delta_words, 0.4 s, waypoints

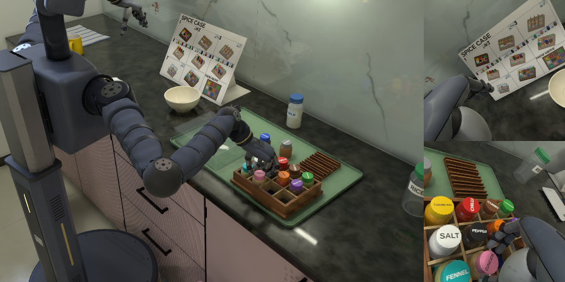R 151 875 1098, -1 100 -1, 100 1 -8, 38, tips 15 19 124, 24 71 125, 5 72 125, -10 43 56, -22 42 51. L -302 626 1673, 0 100 0, -64 0 -77, 96, tips 15 12 123, 21 -106 124, 4 -106 125, -13 -107 122, -28 -104 102. Base. Camera 960, 0 57 82, 100 0 0

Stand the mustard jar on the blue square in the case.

R right 6 up 26 away 36 tipaway 0 open 12t500495500i499508500m500507500r500497507l501497507 L right 0 tipaway 0 B500500500
